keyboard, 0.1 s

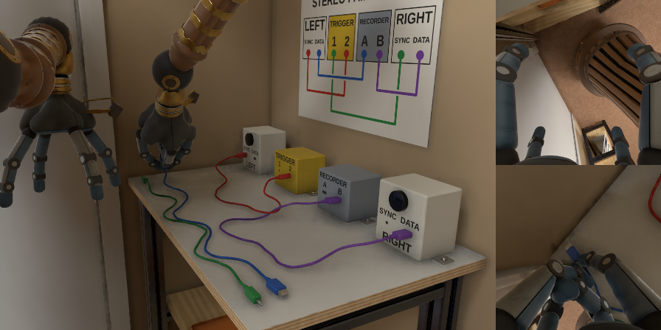R -208 279 1036, -21 82 53, 30 57 -76, 0, tips 0 19 150, 11 1 179, 0 -24 109, -9 1 178. L -355 266 806, 6 99 -16, 77 -14 -62, 195, tips 0 110 179, 110 0 179, 0 -110 179, -110 0 179. Base. Camera 1127, 0 26 96, 100 0 0

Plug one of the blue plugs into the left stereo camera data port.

R> d6 r8 w1 e3
